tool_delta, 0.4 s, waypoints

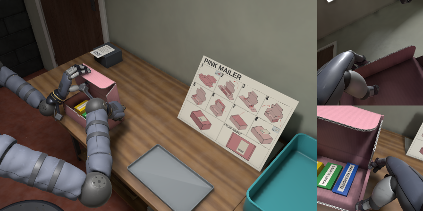R -209 888 907, -30 92 27, 72 3 70, 85, tips 18 -5 124, 26 96 125, 6 96 125, -10 40 64, -21 39 58. L -298 778 1040, 88 -2 48, 1 100 1, 39, tips 15 -22 125, 21 -75 126, 4 -75 126, -12 -75 122, -28 -75 109. Base. Camera 1750, 0 67 74, 100 0 0

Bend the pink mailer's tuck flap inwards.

R494499518500499501496t498504500i498500500m500500500r500500500l500500500 L498522506493500498485t500499500i500506499m500504500r500504500l501502500 B500500500
